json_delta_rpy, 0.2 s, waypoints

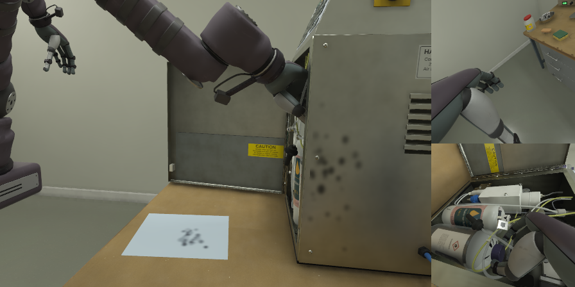R 86 -890 234, -15 -70 -70, 98 -21 0, 15, tips 16 20 140, 15 63 141, 7 36 69, -9 35 61, -23 34 54. L 482 -80 369, 0 0 -100, -100 0 0, 114, tips 15 24 137, 21 -109 141, 4 -109 141, -13 -110 136, -28 -111 118. Camera -512 -779 309, 97 15 -17, 16 -99 2

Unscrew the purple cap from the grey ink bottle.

{"right": {"position": {"x": -0.8, "y": -0.1, "z": -0.3}, "rotation": {"roll": -0.1, "pitch": 0.2, "yaw": -0.2}, "grip": 0.21, "thumb": {"thumb_x": -1.0, "thumb_y": -6.0, "thumb_z": 0.0}, "index": {"index_x": 0.0, "index_y": 7.0, "index_z": 0.0}, "middle": {"middle_x": 0.0, "middle_y": 1.0, "middle_z": 9.0}, "ring": {"ring_x": 0.0, "ring_y": -3.0, "ring_z": 8.8}, "little": {"little_x": 1.0, "little_y": -3.0, "little_z": 7.0}}, "left": {"position": {"x": 0.6, "y": 0.0, "z": -0.2}, "rotation": {"roll": -0.1, "pitch": 0.0, "yaw": 0.0}}}
